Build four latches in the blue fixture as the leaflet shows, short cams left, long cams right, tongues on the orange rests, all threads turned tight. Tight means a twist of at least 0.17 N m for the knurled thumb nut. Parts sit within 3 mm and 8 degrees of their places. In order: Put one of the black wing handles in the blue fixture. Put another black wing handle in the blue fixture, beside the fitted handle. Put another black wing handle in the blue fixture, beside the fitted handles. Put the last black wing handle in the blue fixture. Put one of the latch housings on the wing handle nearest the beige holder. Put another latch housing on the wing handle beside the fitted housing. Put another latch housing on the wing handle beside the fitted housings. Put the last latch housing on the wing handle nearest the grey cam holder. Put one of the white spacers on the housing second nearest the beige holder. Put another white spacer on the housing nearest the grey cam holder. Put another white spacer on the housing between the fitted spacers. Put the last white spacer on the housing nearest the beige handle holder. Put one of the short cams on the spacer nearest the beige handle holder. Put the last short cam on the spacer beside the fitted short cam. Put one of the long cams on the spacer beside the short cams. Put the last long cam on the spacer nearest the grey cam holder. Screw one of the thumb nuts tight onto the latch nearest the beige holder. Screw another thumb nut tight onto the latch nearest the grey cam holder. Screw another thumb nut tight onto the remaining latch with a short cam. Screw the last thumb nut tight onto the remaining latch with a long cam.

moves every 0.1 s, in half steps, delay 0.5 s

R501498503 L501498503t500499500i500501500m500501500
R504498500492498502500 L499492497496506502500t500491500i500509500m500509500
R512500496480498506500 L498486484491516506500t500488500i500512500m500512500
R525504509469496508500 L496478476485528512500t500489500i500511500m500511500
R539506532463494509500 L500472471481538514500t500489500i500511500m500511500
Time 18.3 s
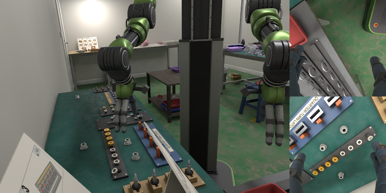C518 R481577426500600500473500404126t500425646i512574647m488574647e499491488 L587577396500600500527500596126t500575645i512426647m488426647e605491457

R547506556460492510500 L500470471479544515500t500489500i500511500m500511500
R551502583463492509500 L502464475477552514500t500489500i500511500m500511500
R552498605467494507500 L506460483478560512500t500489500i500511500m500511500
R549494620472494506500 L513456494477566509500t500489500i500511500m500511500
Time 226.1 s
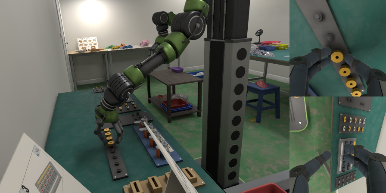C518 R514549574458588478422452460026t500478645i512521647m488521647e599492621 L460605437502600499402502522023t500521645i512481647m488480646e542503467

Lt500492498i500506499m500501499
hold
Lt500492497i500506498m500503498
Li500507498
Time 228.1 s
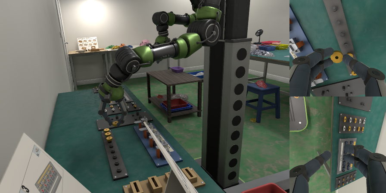C518 R514549575458588478422452460026t500478645i512521647m488521647e599492621 L469581434501600500400501510016t500517645i512484647m488484646e560511475

L608548461498450499500
L590564465498456499500
L570574473498466499500
L543568484498478499500
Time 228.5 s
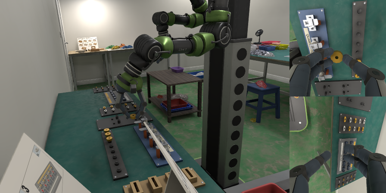C518 R514549574458588478422452460026t500478645i512521647m488521647e599492621 L488573427501600501401501483016t500517645i512484647m488484646e574514481

L523552492
L510530497500496500500
Lt500494499i500507498m500504499
hold
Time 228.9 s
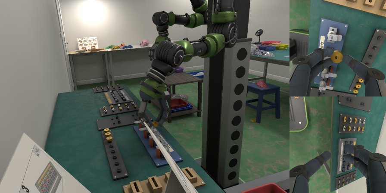C518 R514549575458588478422452460026t500478645i512521647m488521647e599492621 L506580420501600501411501455016t500517645i512484647m488484646e582514487

Lt500494498
hold
hold
L499500502497500498500
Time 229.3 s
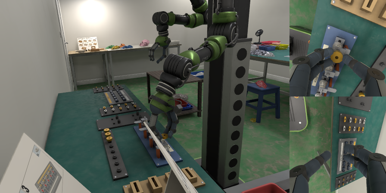C518 R514549574458588478422452460026t500478645i512521647m488521647e599492621 L512590417501600501415502447016t500517645i512484647m488484646e583514488

L497502500493500495500
L496504502491500496500
L499506502492500497500
L500508503495500497500
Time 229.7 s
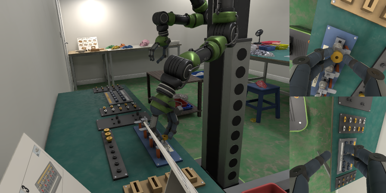C518 R514549574458588478422452460026t500478645i512521647m488521647e599492621 L512590418501600501416502447016t500517646i512484647m488484646e583514488

L500510503
L500510500
L500510500
L500508500
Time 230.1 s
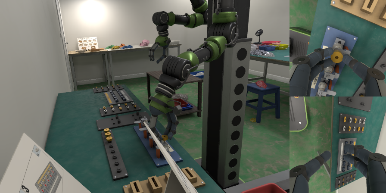C518 R514549574458588478422452460026t500478645i512521647m488521647e599492621 L511591417503600498416502447016t500517645i512484647m488484646e583514488

hold
hold
hold
L502502501506530502500
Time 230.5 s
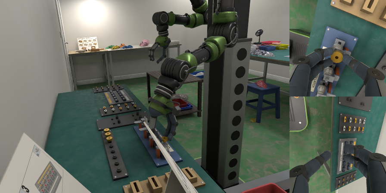C518 R514549575458588478422452460026t500478645i512521647m488521647e599492621 L511592418504600496416502446016t500517645i512484647m488484646e583514488

L500502500509562504500
L500500500511596505500
L499500502508618503500t500493497i500508497m500504498
L499500502503632502500t500492497i500509497m500505498
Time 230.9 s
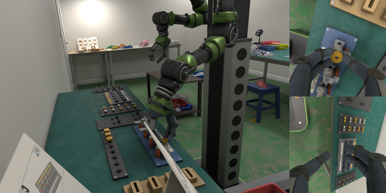C518 R514549575458588478422452460026t500478645i512521647m488521647e599492621 L511593418504600496416502446016t500517645i512484647m488484646e583514488

L499500502502638501500t500491497
L499498502502640501500
L499498502502642501500
L502498501502642501500
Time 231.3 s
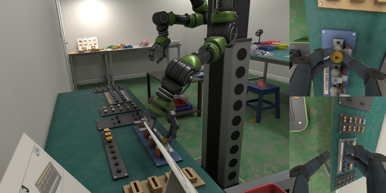C518 R514549575458588478422452460026t500478645i512521647m488521647e599492621 L511594418503600500402503480016t500517645i512484647m488485646e581514486

L502498501503642500500
L503498502501642498500
L503498502501642498500
L503500502498642499500
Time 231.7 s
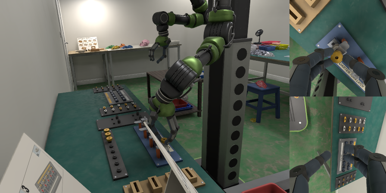C518 R514549574458588478422452460026t500478645i512521647m488521647e599492621 L511594418502600498418503557016t500517645i512484647m488485646e575514477

L504500501496640499500
L504500501496640499500
L503498500495642497500
L502498497499642494500
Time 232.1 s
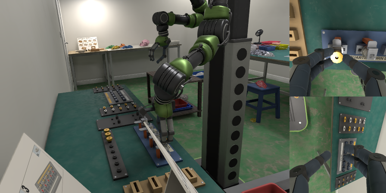C518 R514549574458588478422452460026t500478645i512521647m488521647e599492621 L512594418499600497487503599016t500517645i512484647m488485646e567511467

L502498497500642493500
L502500497500642493500
L502500497498642496500
L502498497497642498500
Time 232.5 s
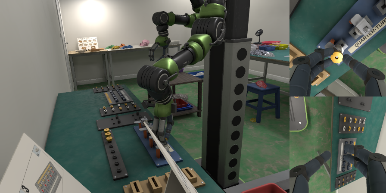C518 R514549574458588478422452460026t500478645i512521647m488521647e599492621 L512594418496600497563505577016t500517645i512484647m488485646e561509465

L502498497496642499500
L500498497496644499500
L500500497496644499500
L500500497497644500500
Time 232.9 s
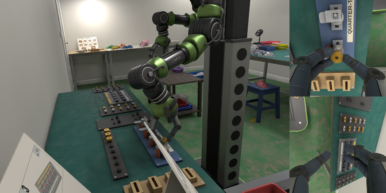C518 R514549574458588478422452460026t500478645i512521647m488521647e599492621 L512594418497600501600503506016t500517645i512484647m488485646e559509468

L500498497496642502500
L498498499496638502500
L498498499498632503500
L498498499498622503500
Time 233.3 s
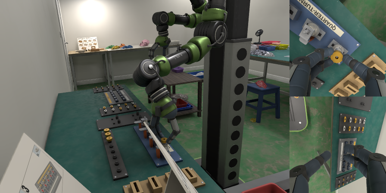C518 R514549574458588478422452460026t500478645i512521647m488521647e599492621 L512594418499600503572503430016t500517645i512484647m488485646e566512476

L497498498497612505500
L497498498497588505500
L498498496497554505500
Lt500493498i500508497m500504499
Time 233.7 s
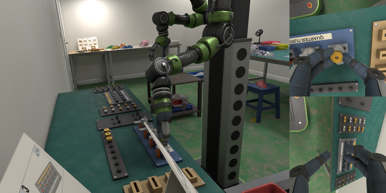C518 R514549574458588478422452460026t500478645i512521647m488521647e599492621 L512594418501600504498504400016t500517645i512484647m488485646e576514483

Lt500495499i500507498m500503499
hold
Lt500494498
hold
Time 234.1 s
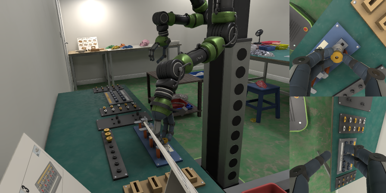C518 R514549574458588478422452460026t500478645i512521647m488521647e599492621 L511594417502600502439503421016t500517645i512484647m488485646e582514487

hold
L499500502
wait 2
L500500500
hold
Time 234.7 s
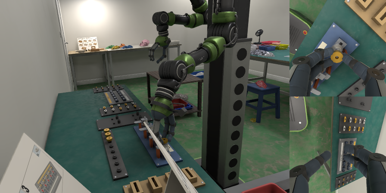C518 R514549575458588478422452460026t500478645i512521647m488521647e599492621 L511594417501600501436502423016t500517645i512484647m488485646e582514487

hold
L500500500500498500500t500497499i500504499m500502500
L500500500500492500500t500501500i500501500m500501500
L503500500500464500500t500502500i500499500m500499500
L503500500500432500500t500503500i500497500m500497500
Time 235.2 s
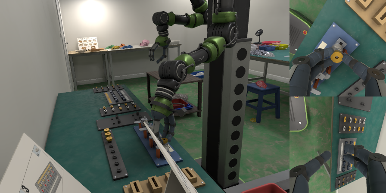C518 R514549575458588478422452460026t500478645i512521647m488521647e599492621 L511594417501600501436502423016t500517645i512484647m488485646e582514487

L503500500498400499500t500503500i500496500m500496500
L501500498498380499500t500503500i500496500m500496500
L501498498498368499500m500498500
L501498498497360500500i500498500m500499500
L501496498498358499500i500499499m500499500
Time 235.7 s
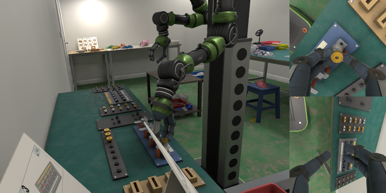C518 R514549575458588478422452460026t500478645i512521647m488521647e599492621 L511594417501600502446502416019t500519646i512483647m488484646e582514487

L503498500498356499500
L502498501500356497500
L502498504501356498500
L502498504501356498500
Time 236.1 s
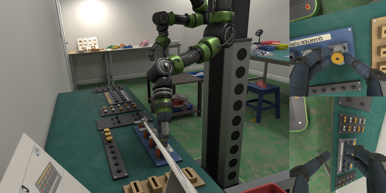C518 R514549575458588478422452460026t500478645i512521647m488521647e599492621 L512594417500600503511503401026t500522646i512479648m488480646e578514484

L502498504503358500500
L502498504502358501500
L501498506501358506500
L501498506501356506500
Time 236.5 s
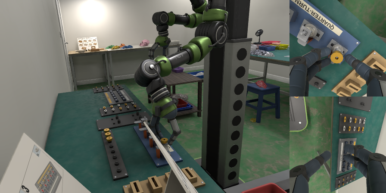C518 R514549574458588478422452460026t500478645i512521647m488521647e599492621 L512594417498600500581502442027t500523646i512478647m488479646e567513477

L499498504502356504500
L500498503504356501500
L500498503506358499500
L499498502506358499500
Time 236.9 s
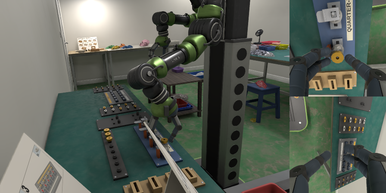C518 R514549574458588478422452460026t500478645i512521647m488521647e599492621 L512594418497600498598503522027t500523646i512478647m488479646e559509468

L499498502504358501500
L499498502503356502500
L500498503502356501500
L499498502500356503500
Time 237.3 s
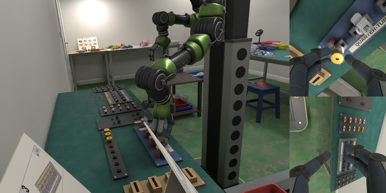C518 R514549574458588478422452460026t500478645i512521647m488521647e599492621 L512594418498600496549505587027t500523646i512478647m488479646e560509464

L499498502499358502500
L500498500499358502500
L501498498499358502500
L500498497498362503500
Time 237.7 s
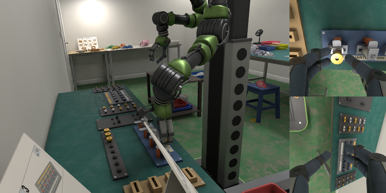C518 R514549574458588478422452460026t500478645i512521647m488521647e599492621 L511594418501600498468503595027t500523646i512478647m488479646e566510466

L501498498496368502500
L501498498496376502500
L500498497496386499500
L498498496496412502500
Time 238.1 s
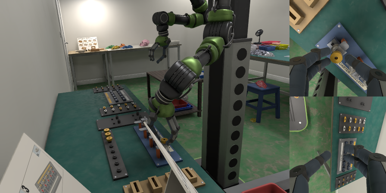C518 R514549574458588478422452460026t500478645i512521647m488521647e599492621 L511594418503600500408503539027t500523646i512478647m488479646e574513476

L497498498496448502500
hold
L500500500
hold
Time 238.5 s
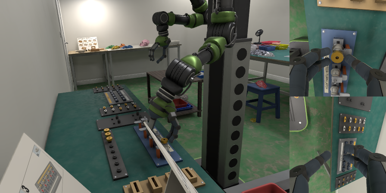C518 R514549575458588478422452460026t500478645i512521647m488521647e599492621 L512594418502600502407503464027t500523646i512478647m488479646e581514485

hold
Lt500495500i500504500m500504500
Li500505500m500505500
Lt500495500i500505500
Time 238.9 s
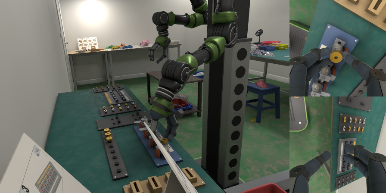C518 R514549574458588478422452460026t500478645i512521647m488521647e599492621 L511594417501600501422502438027t500523646i512478647m488479646e582514487

Lt500494500i500505500m500505500
Lt500497500i500501500m500499500
Lt500497498i500503499m500502499
Lt500494497i500505498m500505498
Lt500492496i500508497m500508497
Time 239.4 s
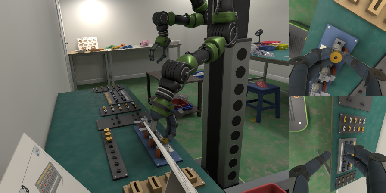C518 R514549574458588478422452460026t500478645i512521647m488521647e599492621 L511594417501600501422502438022t500519646i512480647m488481647e582514487

L502498501500504500500
L502498501500530500500
L502498504500562500500
L500498503500592500500t500493498
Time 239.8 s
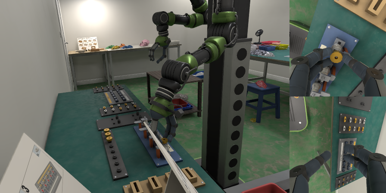C518 R514549575458588478422452460026t500478645i512521647m488521647e599492621 L511594417501600501422502438018t500517646i512482647m488482647e582514487

L498498503500610500500
L499498502502622501500
L499498502500628503500
L499498502500632503500
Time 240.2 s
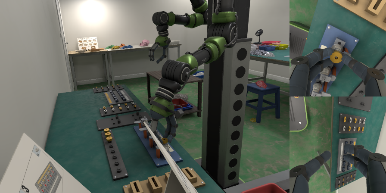C518 R514549574458588478422452460026t500478645i512521647m488521647e599492621 L511594417502600501419502441016t500516645i512482647m488483646e582514487

L499498502502634501500
L502498501502636501500
L502498501501636498500
L503498502501636498500
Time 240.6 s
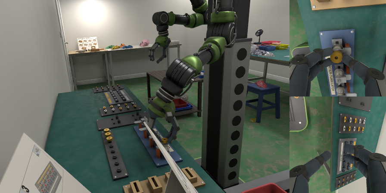C518 R514549574458588478422452460026t500478645i512521647m488521647e599492621 L511594418503600500400503505016t500516645i512483646m488484646e578514482

L503498502501634498500
L504498501501634498500
L503498500500634500500
L503498500496634499500
